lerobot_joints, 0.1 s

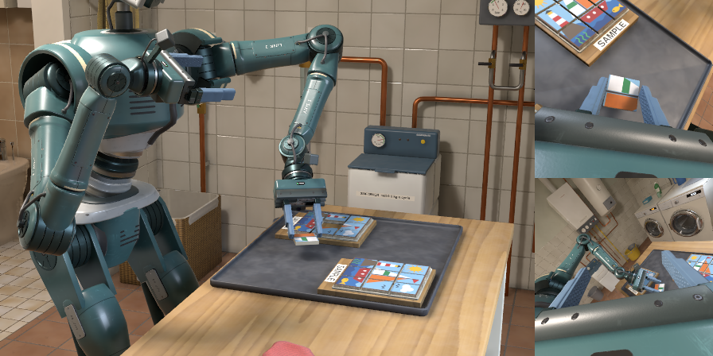R joints 31 33 11 131 -78 77 11, 376 -145 1218, 32 94 -10, 85 -33 -40, 110. L joints 104 40 -147 122 -12 -25 -72, 430 103 863, 48 -55 -68, -75 -66 0, 49. Torso joints 403. Base. Camera 1295 -1336 1426, -54 80 -26, 83 56 0
{"right_j1.pos": 31.0, "right_j2.pos": 32.6, "right_j3.pos": 11.2, "right_j4.pos": 130.9, "right_j5.pos": -78.1, "right_j6.pos": 77.2, "right_j7.pos": 10.7, "right_grip.pos": 100, "left_j1.pos": 104.3, "left_j2.pos": 40.4, "left_j3.pos": -146.6, "left_j4.pos": 122.3, "left_j5.pos": -11.7, "left_j6.pos": -25.3, "left_j7.pos": -71.9, "left_grip.pos": 45, "t1.pos": 402.7, "forward.pos": 0.0, "left.pos": 0.0, "turn_left.pos": 0.0}

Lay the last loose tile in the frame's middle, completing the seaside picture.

{"right_j1.pos": 31.0, "right_j2.pos": 32.6, "right_j3.pos": 11.1, "right_j4.pos": 130.9, "right_j5.pos": -78.2, "right_j6.pos": 77.2, "right_j7.pos": 10.7, "right_grip.pos": 100, "left_j1.pos": 98.7, "left_j2.pos": 44.0, "left_j3.pos": -140.1, "left_j4.pos": 128.5, "left_j5.pos": 0.1, "left_j6.pos": -43.9, "left_j7.pos": -76.2, "left_grip.pos": 43, "t1.pos": 402.6, "forward.pos": 0.0, "left.pos": -0.1, "turn_left.pos": 0.0}
